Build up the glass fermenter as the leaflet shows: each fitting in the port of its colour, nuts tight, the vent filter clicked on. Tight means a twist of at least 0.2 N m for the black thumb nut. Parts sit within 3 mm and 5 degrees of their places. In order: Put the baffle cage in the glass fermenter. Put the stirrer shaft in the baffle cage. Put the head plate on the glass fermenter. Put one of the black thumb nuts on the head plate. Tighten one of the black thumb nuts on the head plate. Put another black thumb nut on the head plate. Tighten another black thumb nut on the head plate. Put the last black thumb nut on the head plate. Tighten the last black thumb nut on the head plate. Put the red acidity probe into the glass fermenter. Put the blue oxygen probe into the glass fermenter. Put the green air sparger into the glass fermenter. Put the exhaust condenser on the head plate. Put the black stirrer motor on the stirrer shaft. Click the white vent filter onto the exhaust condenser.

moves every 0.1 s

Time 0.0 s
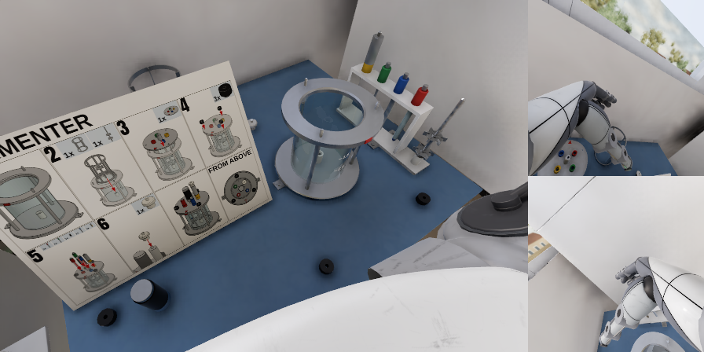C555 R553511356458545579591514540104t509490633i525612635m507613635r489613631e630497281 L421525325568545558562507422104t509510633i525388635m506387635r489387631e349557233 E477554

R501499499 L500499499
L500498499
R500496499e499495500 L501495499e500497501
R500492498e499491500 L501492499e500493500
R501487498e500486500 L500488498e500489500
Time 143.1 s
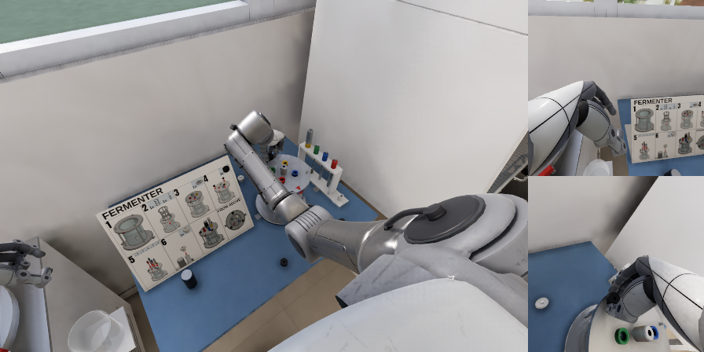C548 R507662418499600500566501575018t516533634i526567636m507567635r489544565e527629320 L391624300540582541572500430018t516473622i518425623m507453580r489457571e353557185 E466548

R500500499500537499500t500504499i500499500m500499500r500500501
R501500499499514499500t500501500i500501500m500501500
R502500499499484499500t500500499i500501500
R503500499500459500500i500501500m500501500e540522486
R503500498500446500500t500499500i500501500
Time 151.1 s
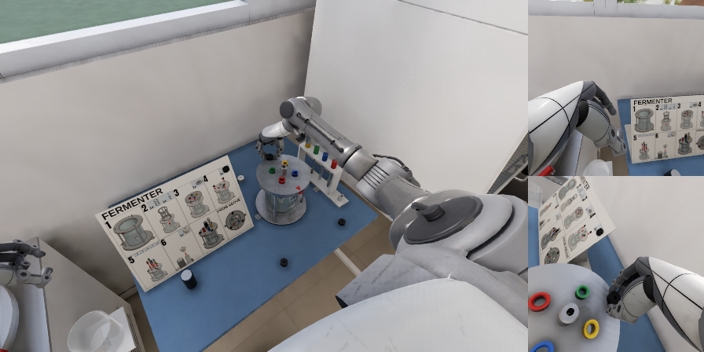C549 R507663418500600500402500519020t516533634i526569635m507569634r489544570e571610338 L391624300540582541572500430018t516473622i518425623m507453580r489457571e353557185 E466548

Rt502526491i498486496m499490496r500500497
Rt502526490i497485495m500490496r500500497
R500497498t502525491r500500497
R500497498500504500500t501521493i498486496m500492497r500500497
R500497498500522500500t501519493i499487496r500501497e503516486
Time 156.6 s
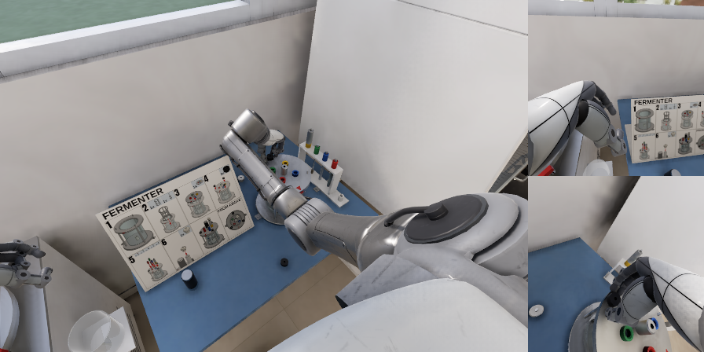C549 R507662418500600500562500578033t515526634i526575636m507575635r489544568e533629322 L392624300540582541571500430018t516473622i518425623m507453580r489457571e353557185 E466548

R503499498500443501500
R502499499500443501500e559502498
R501499500500442501500r500500501
R501499500500442502500
R501499500500442502500t501503500i499496500m500497500
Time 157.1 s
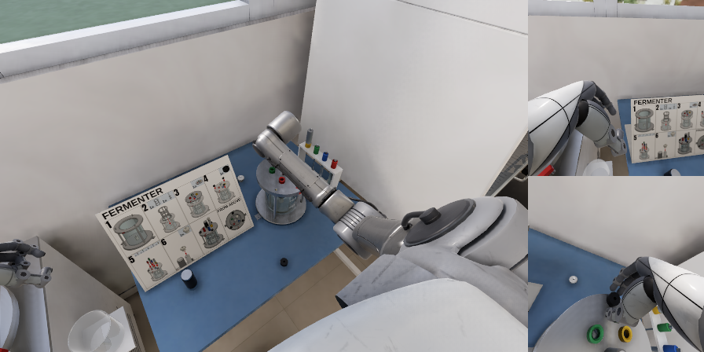C548 R507663418502600500467501594033t515526634i526575636m507575635r489543571e561629322 L391624300540582541571500430018t516473622i518425623m507453580r489457571e353557185 E466548

R502498499500442502500t501505500i499494500m500495500
R502497500499443503500m500495500
R502497500498443502500t501504500i500496500m500495500e508458538
R501497500499454502500t501503500i500499500
R500497499499473503500t500507498i500494498m500496498r500500499
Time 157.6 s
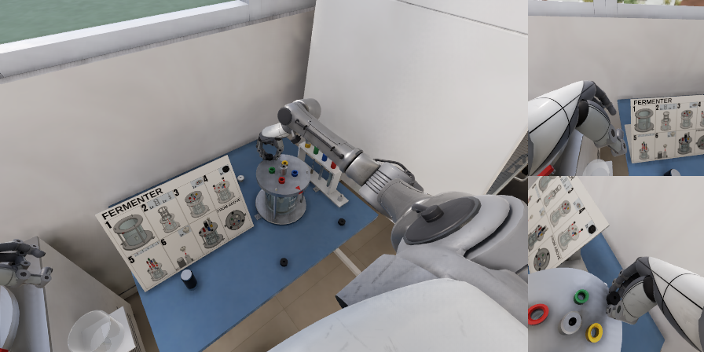C549 R507663418502600501404501527022t515532634i526571636m506569636r489543571e572611337 L391624300540582541572500430018t516473622i518425623m507453580r489457571e352557185 E466548

R500498498499501502500t501517494i499489496m500492496r500500497
R501498498500531500500t502522492i498487495m500490495
R501498497500550500500t502522492i498487496r500500497
R500497496500557501500t502523491i497485495m500491496r500500497e488538467
R499497497501557501500t502523491m499490496r500500497e469538469
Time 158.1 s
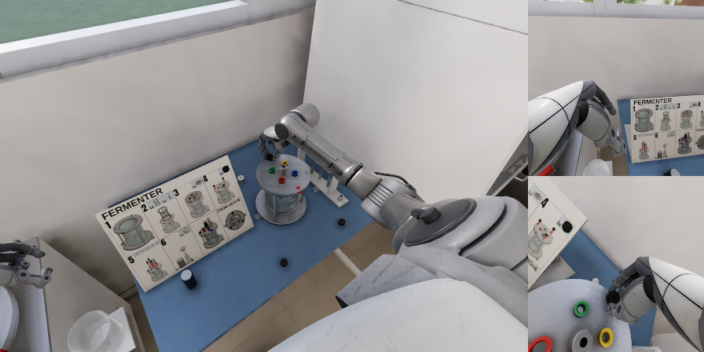C549 R507663418500600499428501570017t516535633i526570635m507567634r489543567e573620328 L391624300540582541571500430018t516473622i518425623m507453580r489457571e352557185 E466548

R498497498501558500500t502523492i497484495r500500497
R498497498501558499500t501522492r500501497
R498497499501558499500t501521492i498485495m500493497r500501497
R498497499501558498500t501518494i498487496m501495498r500501497
R498497500501558498500t501516495i498489497m501496499
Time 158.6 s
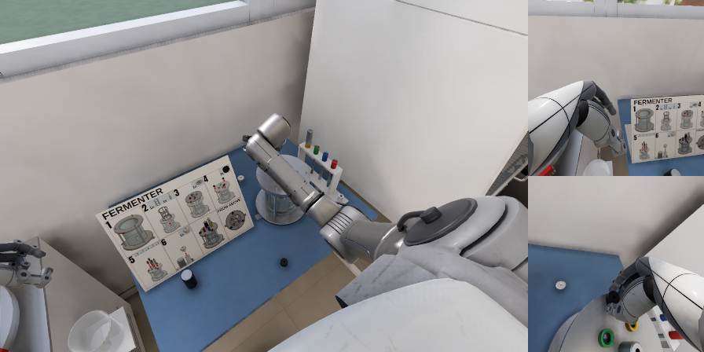C548 R507663418498600499521501598017t516534633i526569635m506566634r489544563e548632320 L391624300540582541572500430018t516473622i518425623m507453580r489457571e353557185 E466548

R498498500500557498500t500515495i498490497m501497499r500501498e439485515
R499497500500558498500t500514496i498491498m500498499
R499497500500546498500t500507498i499496499m500499499
R499497500501526498500t500501500i501500500m500499500r500499501
R500497501501498499500t500499500i500500499m500499500
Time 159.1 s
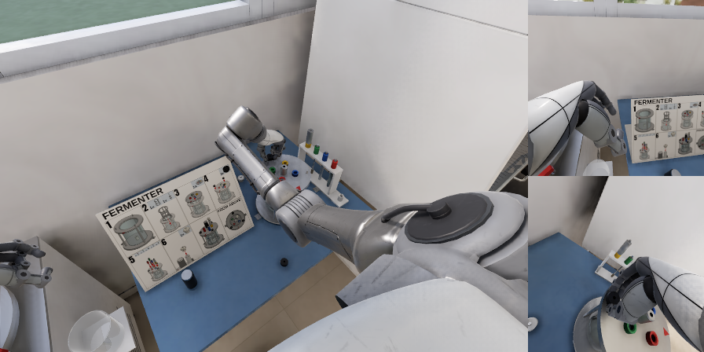C548 R507663418499600499585501553019t516533634i526569636m506567634r489545561e524624326 L391624300540582541572500430018t516473622i518425623m507453580r489457571e353557185 E466548

R501498501500470500500i500501500m500501500
R501498500500451500500e546521485
R502499499500444500500t500500499i500502500m500501499
R502499499500442501500t499496500i500505500m500504500
R502499500500443502500t499494500m500507500r500499505e559501498
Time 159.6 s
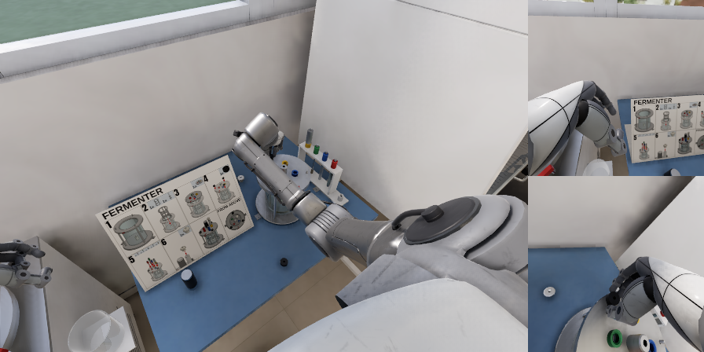C548 R507662418501600499526500596024t515530633i526572635m506570634r489544562e545631320 L391624300540582541571500430018t516473622i518425623m507453580r489457571e353557185 E466548

R501499500500443502500m501508501r500499506
R502499500500443502500m500504501r500499506
R502498499500442502500t501504501i500495500m500497501r500500506
R502498500500443502500
R502498500499443502500i500494500m500495500
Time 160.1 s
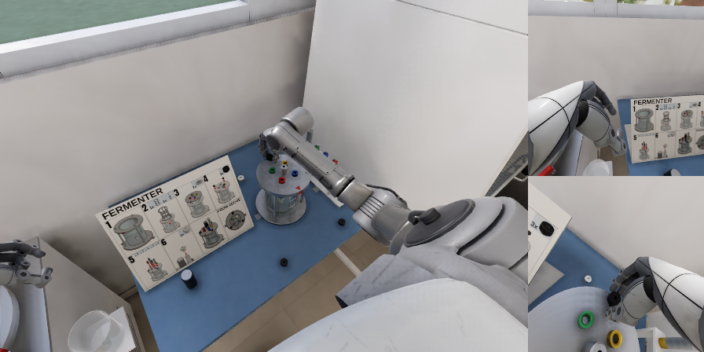C548 R507663418502600500432501573028t515528634i526572636m507573636r489543571e571622328 L391624300540582541571500430018t516473622i518425623m507453580r489457571e352557185 E466548

R501497501499443502500t501505500i500496500m500495500e507459538
R501496501499454503500t501509498i499495499m500495499r500500499
R500496500499474503500t502521493i498489496m500490496r500500497
R501497499499490501500t502521493i498489496
Rt502519494i498488497m500491497r500500497
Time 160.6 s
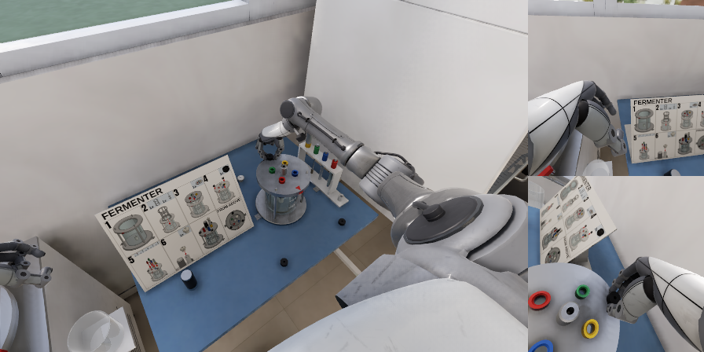C549 R507663418500600500402500518019t516534634i526569635m507568635r489543569e573609339 L391624300540582541571500430018t516473622i518425623m507453580r489457571e353557185 E466548

Rt501519494i498488497m500491497r500500497
Rt501519494r500500497
Rt501517495i499489497m500492497r500500497
Rt501514496i499491497m499494497r500500497
Rt500511497i499493498m499495498r500501497
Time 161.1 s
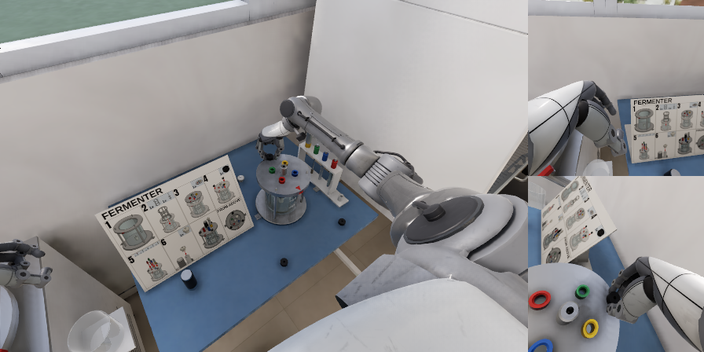C549 R507663418500600500402500518019t516533634i526569636m507568635r489543565e572609339 L391624300540582541571500430018t516473622i518425623m507453580r489457571e353557185 E466548

R500496498t500509497i499494498m500496498r500501497
Rt500507498i499495499m500497499
Rt500507498r500501498
Rt500508498
Rt500508498r500502499
R501497498500504500500t500507498
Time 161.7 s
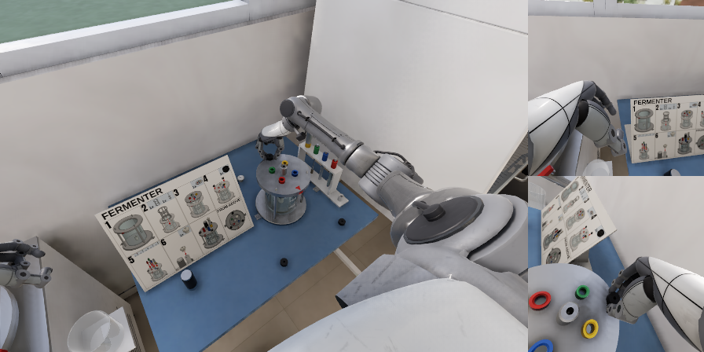C549 R507662418500600500402500518020t516533634i526569636m506569635r489545561e572609339 L391624300540582541571500430018t516473622i518425623m507453580r489457571e353557185 E466548

R501497498500522500500t500506498
R501498498500543500500t500506499m500497499
R500497498500554500500t499506498e497535468
R500497498501557500500t500508498i499494498m500496498
R499498498501558500500t500508498
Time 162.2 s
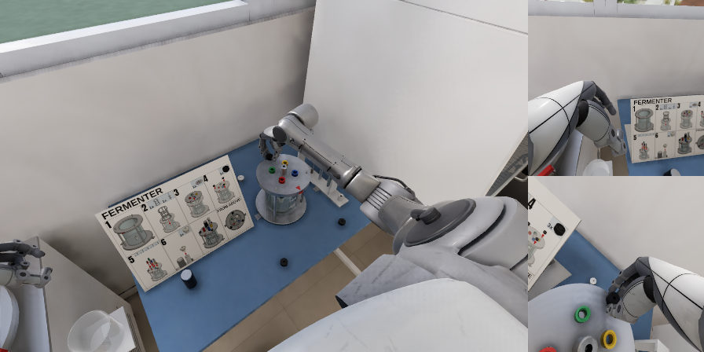C549 R507662418500600498435501576020t516533634i526569636m506569636r489546561e572621328 L391624300540582541571500430018t516473622i518425623m507453580r489457571e352557185 E466548

R499498498501558499500t499507498
R499498499501558499500t500509498i498493498
R499498499501558498500t500510497
R499498498501557498500t500512497i498493498m500496499
R499498499500557498500t500512497
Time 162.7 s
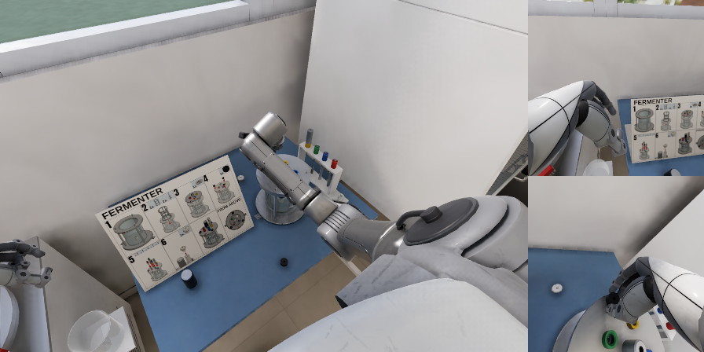C548 R507662418498600499531501595020t516532634i526569636m506568635r489546561e546631321 L391624300540582541572500430018t516473622i518425623m507453580r489457571e353557185 E466548

R500498499500557498500t500512497
R500498499500554498500t500509498i499495499m500497499
R499498499500537498500t500504499i500499499m500499499
R500498499500514498500t500501500i500501500m500501500
R501498499500483499500t500499500i500501500e516505497
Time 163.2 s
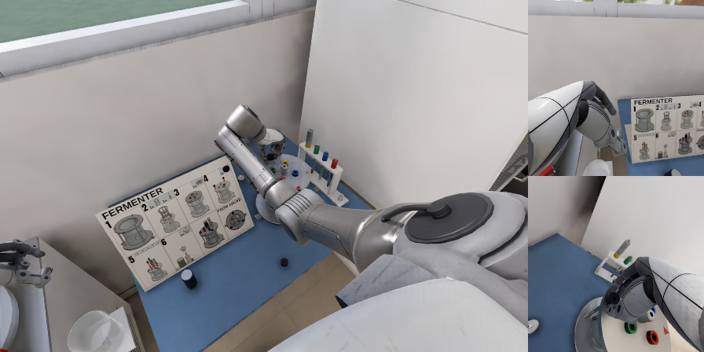C549 R507662418499600500586501551021t515532634i526569636m506569635r489546561e525624326 L392624300540582541572500430018t516473622i518425623m507453580r489457571e353557185 E466548

R502498499500459499500i500501500m500501500
R503500498500446500500t500499500i500501500m500501500
R502500499500442500500t500497500i500503500m500503500e557515489
R502500499500442501500t499494500i500506500m500506500r500499503
R502500499500442501500t499495500r500498506
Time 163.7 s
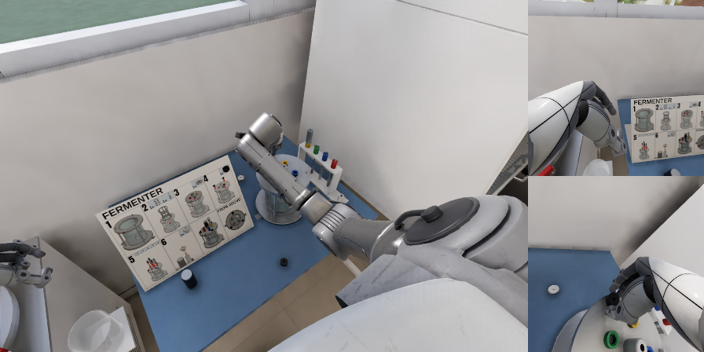C548 R506662418501600500517500599028t515528634i526573636m506573635r489546561e549631321 L391624300540582541571500430018t516473622i518425623m507453580r489457571e353557186 E466548

R502499499500442501500i500503500r500497507
R502499499500442501500t501504500i500496500m501498500r500498508
R502499499499443502500t501507500i500494500m501495500
R502499500499443502500i500494500
R502498501499443502500t501505500i500495500m500495500
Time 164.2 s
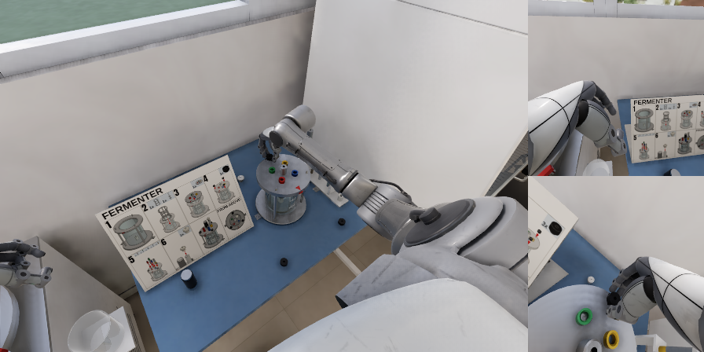C548 R506662418502600500425501566024t515531634i526571636m507572635r489543571e573619330 L391624300540582541571500430018t516473622i518425623m507453580r489457571e352557185 E466548

R502497500499446502500t500504499i499497499m500498499
R501496500499463502500t501513496i498492498m499494498r500501498
R500497499499486502500t502522492i498488496m499491496r500500497
R501498498499517501500t502520493r500500497
R501498498500542501500t502520493r500500497e505527475
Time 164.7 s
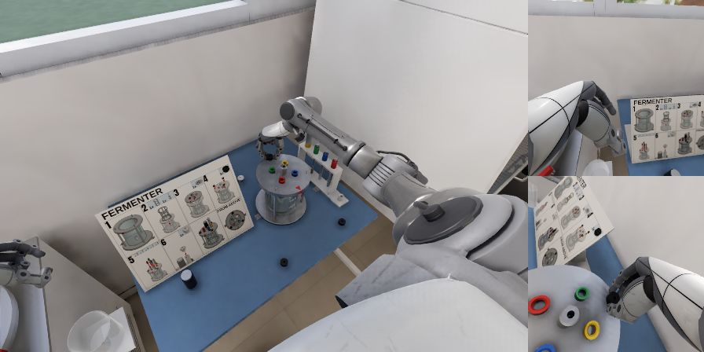C549 R507662418501600500404501529018t516534634i526569636m506568634r489543569e575609337 L391624300540582541571500430018t516473622i518425623m507453580r489457571e353557185 E466548

R500497498500554500500t501518494r500500497
R500498498501557500500t501517495m500493498r500500497
R499498499501558500500t501516495r500500497
R499498499501558500500t500515495i498490497m500494498r500501497
R499498499501558499500t500514496r500501497
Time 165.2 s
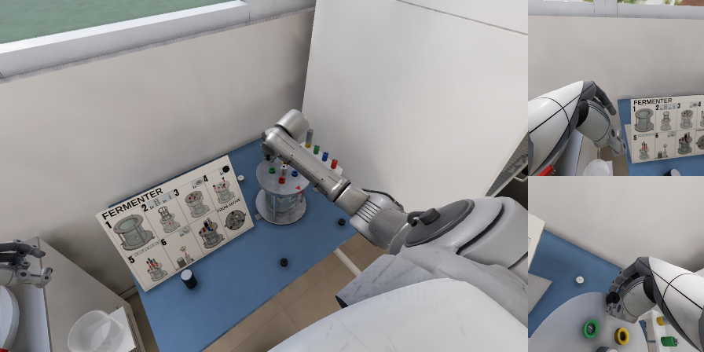C548 R507662418499600499471501596018t516534634i526569635m506568635r489544564e566627323 L391624300540582541572500430018t516473622i518425623m507453580r489457571e353557185 E466548

R499498499501558498500t500513496i498492497m500496498r500501497
R500498499500557498500t500512497i499492498
R500498499500557498500t500511497i499493498m500497499r500501498
R500498500500558498500t500512497r499502499
R500498499500554498500t500509498i499495499m500498500r500501499
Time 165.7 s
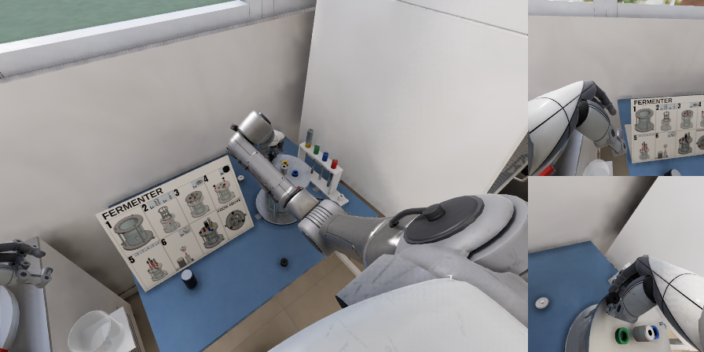C548 R507662418498600500558501581019t516533634i526568635m507568635r489545561e535628323 L391624300540582541572500430018t516473622i518425623m507453580r489457571e353557185 E466548

R500498499500537498500t500504499i500499500m500499500r500500501
R500498499500518498500t500500499i500501500m500501500r501499501
Rt500499500r500499501
Ri500501500
Rt500499500i500501500m500501499
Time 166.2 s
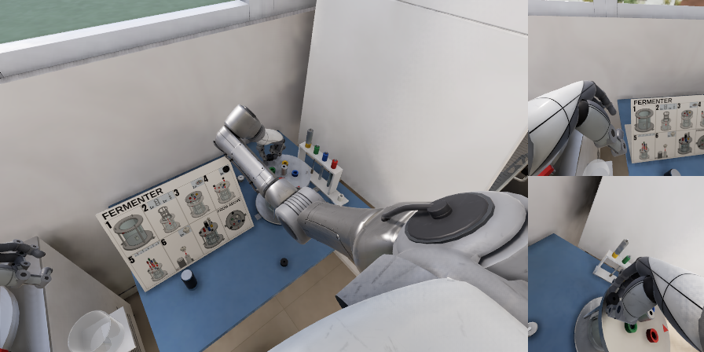C549 R507662418500600501588500548022t515531634i526569636m507570635r489545561e524623327 L392624300540582541572500430018t516473622i518425623m507453580r489457571e353557185 E466548

Rt500497500i500504500m500503500
Rt499495500i500506500m500506500r500499503
Ri499505500r500499506
R502500500r500499506
R502501500r500499506
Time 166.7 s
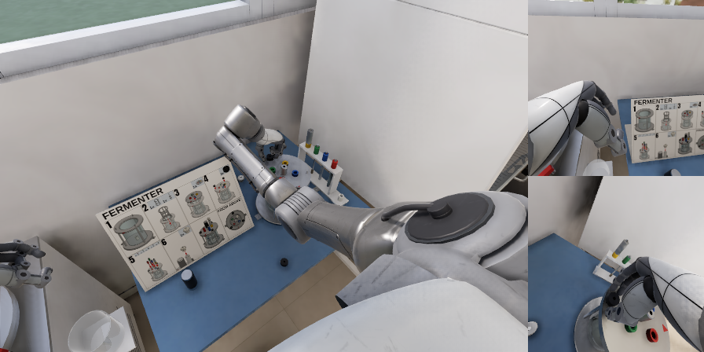C548 R507662418500600500588500548033t515526634i526576636m507575635r489544567e524623327 L391624300540582541571500430018t516473622i518425623m507453580r489457571e353557185 E466548

hold
Rr500500503
hold
hold
R502499499500478500500e522511494
R502499499500455500500
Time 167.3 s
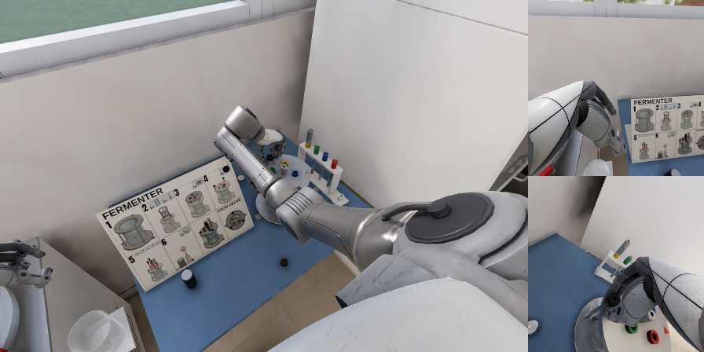C549 R507662418500600500582500557033t515526634i525576636m507576635r489544571e528624326 L392624300540582541571500430018t516473622i518425623m507453580r489457571e353557185 E466548

R504500498500444501500
R503499499500443501500e559513489
R503499499500442501500
R502499500500442501500
R501499500500443502500
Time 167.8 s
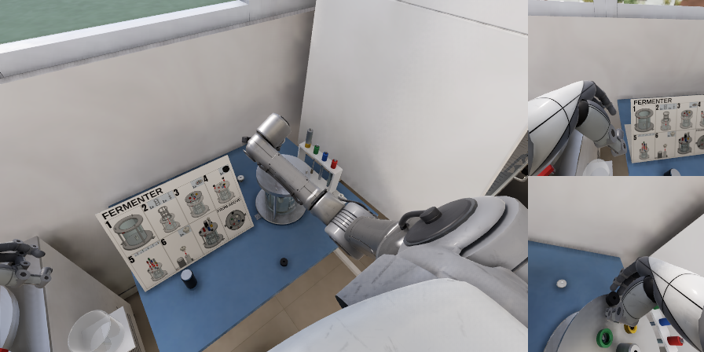C548 R507663418501600500506500600033t515526634i525576636m507576635r489544571e556630322 L391624300540582541571500430018t516473622i518425623m507453580r489457571e353557186 E466548

R501499500500443502500t500502500i500497500m500499501
R502498499499442502500t501505500i500494500m500496501
R502497500499442502500t501505500i500494500
R502497501499443502500t501505500i500494500m500494500
R502497501499447502500t500503499i500497499m500498499
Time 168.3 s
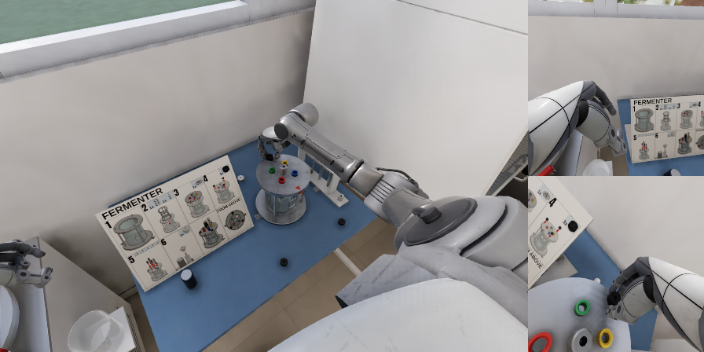C548 R507663418502600500413502550024t515531634i526570636m507571636r489544571e576613334 L391624300540582541571500430018t516473622i518425623m507453580r489457571e352557185 E466548

R501496500499464503500t501513496i499492497m500493497r500500498
R500496499499486502500t502522492i498488495m500490495r500500497
R501497498500517501500t502525491i498486495m500489495r500500497e503511490
R501497498500542500500t501518494i498489497m500494497r500500497
R501497497500554501500t501521493i498487496m500493497r500500497
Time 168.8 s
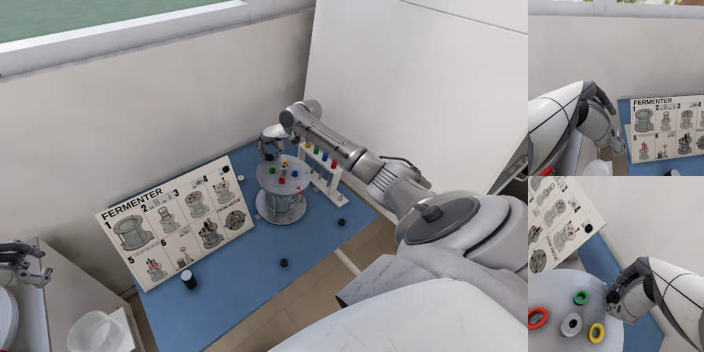C549 R507663418501600500407501537018t516534633i526570635m507567634r489544568e577612334 L391624300540582541571500430018t516473622i518425623m507453580r489457571e353557184 E466548

R499497497501557501500t502523492i497485496m499491497r500500497e482539469
R499497498501558500500t502524491i497483495m499489496r500501497
R498497499501558499500t502524491m499490496r500501497
R498498499501558499500t501521492i498485495m500492497r500501497
R498497499501558499500t501518494i498488496m500495498r500501497
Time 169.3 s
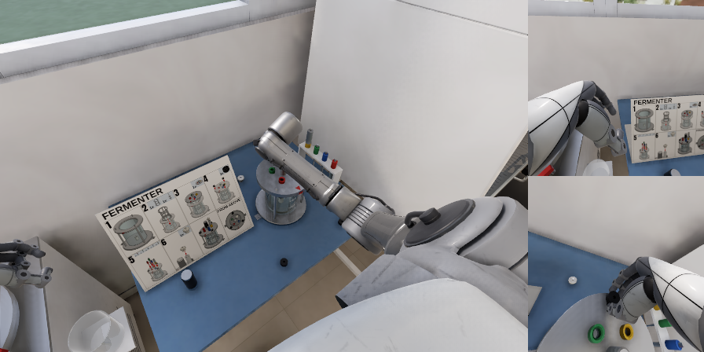C548 R507663418499600499481501598017t516534633i526569636m506566634r489545563e561629322 L391624300540582541572500430018t516473622i518425623m507453580r489457571e353557185 E466548

R499498500501557498500t501516495i499490497m501497499
R499498500501558498500t500514496i499491497r500501499
R499497500500558498500t500513496m500498499r500501499e437483517
R499497501500554498500t500510497i499494498m500499499
R499497501500536498500t500503499i499498500m500499500
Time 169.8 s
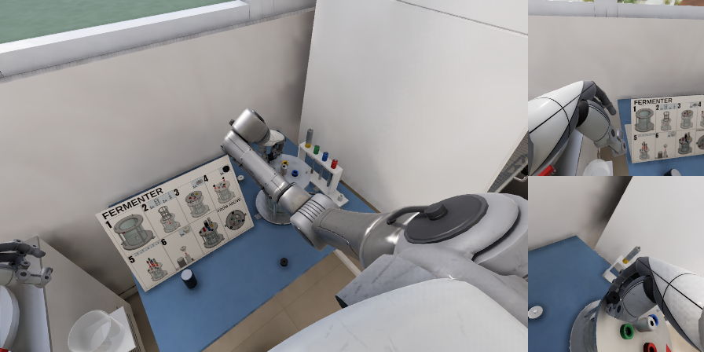C548 R507663418499600500579501561019t516532634i526568635m506567634r489546560e531626326 L391624300540582541572500430018t516473622i518425623m507453580r489457571e353557186 E466548

R500497500500514498500t500501500i500501500m501500500r500499501
R501498500500483499500t500499500i500501500m500499500
R502498500501459500500i500501500m500500499
R503499499501446501500i500502500m500500499e555519485
R502499499500443501500t500498499i500504500m500503499
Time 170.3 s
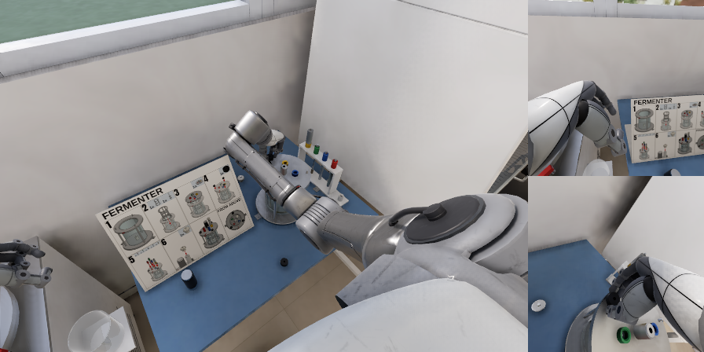C548 R507662418500600500554500584023t515530634i526570636m507569634r489545561e540629323 L391624300540582541571500430018t516473622i518425623m507453580r489457571e353557185 E466548

R501499499500442501500t499495500i500505500m500506500r500499503
R501499500500443501500m500507501r500499506e559493503
R502499500500443501500i499502500m500504501r500498507
R503499500500443502500t500502500i499497500m500500501r500499507
R503499499499443502500t501505500i499494500m500496501
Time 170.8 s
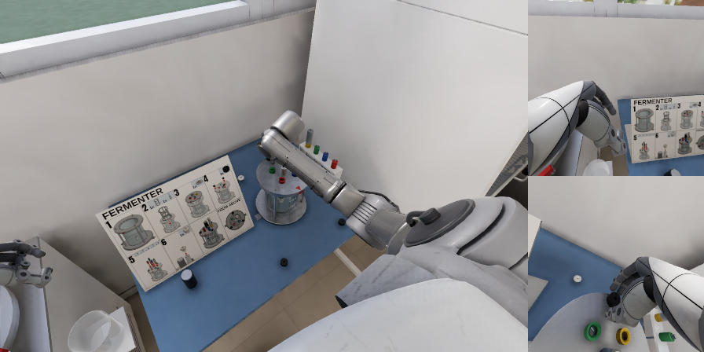C548 R507663418502600500457501590033t515526634i526575635m507575635r489543569e569625325 L391624300540582541571500430018t516473622i518425623m507453580r489457571e353557185 E466548

R502498500499443502500i500495500r500500503
R502497501499443502500t501504500i500495500m500495500e514457536
R502497501499446502500t500503501i500499500m500495500
R501496500499463503500t500503499i500497499m500498499
R500496499499482502500t501513496i499491497m500494497r500501497
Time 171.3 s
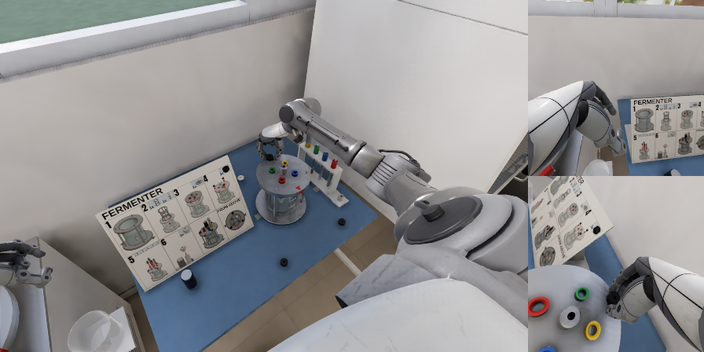C549 R507663418501600501402501522022t515532635i526571636m507569636r489543571e576607339 L391624300540582541572500430018t516473622i518425623m507453580r489457571e353557185 E466548

Rt501518493i499489496m500493496r500500497
R501497498t502520493i498488496m500492496r500500497
Rt502523492i498486496m500490496r500500497
Rt502524491i497484495m499489495r500500497
R500497498500504500500t502525490m499488495r500500497
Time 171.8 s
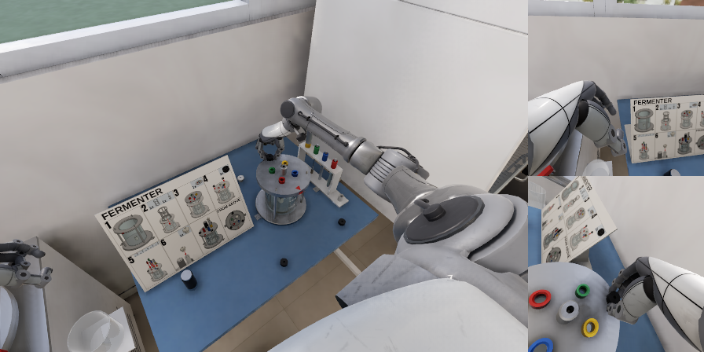C549 R507663418500600500402500518018t516534633i526569635m507568634r489544567e575606340 L391624300540582541571500430018t516473622i518425623m507453580r489457571e353557185 E466548

R501498498500523500500t502526490i497483494r500501497
R501498498500543500500t502524491i498484495m500490496r500501497e509525476
R500497497500554500500t501522492i498485495m500492497r500501497
R499497498501558500500t501519494i498486496m501493498r500501497
R499498498501558500500t501517495i498488497m500494498e465540472
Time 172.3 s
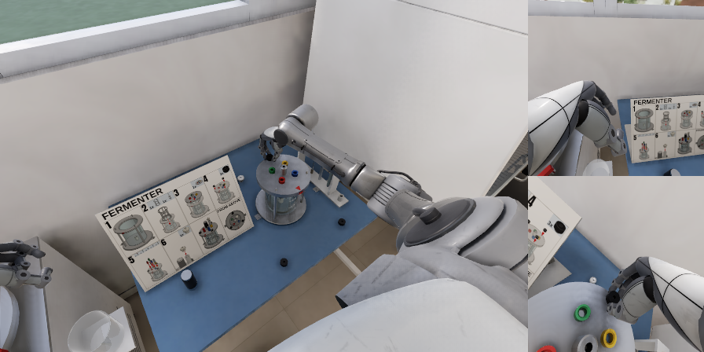C549 R507663418500600499428501569017t516535633i526570636m506567634r489545562e576618329 L391624300540582541571500430018t516473622i518425623m507453580r489457571e352557185 E466548

R499498498501558500500t500515495m500495498r500501498
R498498499501558499500t500513496i498490497m500496498r500501499
R498498499501558499500t500510497i498491497m500497499
R499498500501559499500t500509498i498492498m500498500e436504502
R499498500500558498500t500510497i498493498m500499500
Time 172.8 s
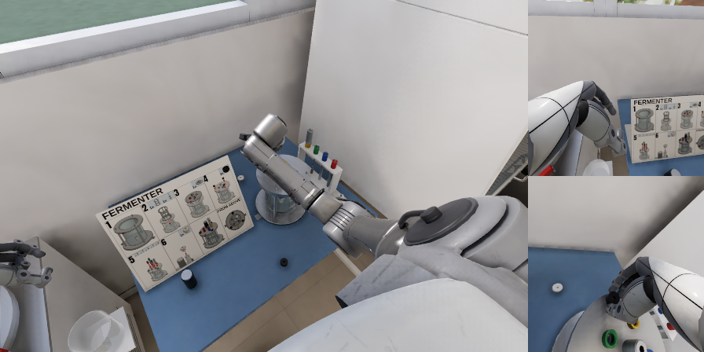C548 R507663418498600499531501595019t516532634i526569636m506567634r489546560e550630322 L391624300540582541572500430018t516473622i518425623m507453580r489457571e353557185 E466548

R499498500500558498500t500511497
R499498500500555498500t500508498i499496499
R499498499500538498500t500503500i500499500
R500498500500514498500t500499500i500501500m499500500
R502498500501483499500m500500499e517507497
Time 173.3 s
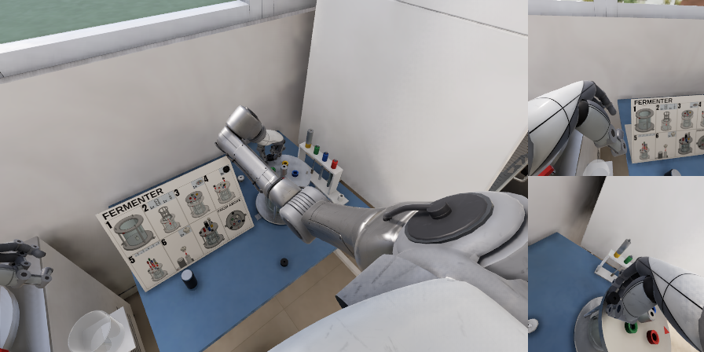C549 R507663418499600500586501551020t515532634i526569636m506568635r489546560e527623328 L392624300540582541572500430018t516473622i518425623m507453580r489457571e353557185 E466548

R502498499501459500500i500501500
R503499498500446500500t500499500i500501500m501500500
R502499499500443500500t500497500i500503500m500503500e560510491
R502499500500443501500t499495500i500506500m500507501r500499503
R502499500500442501500r500498506
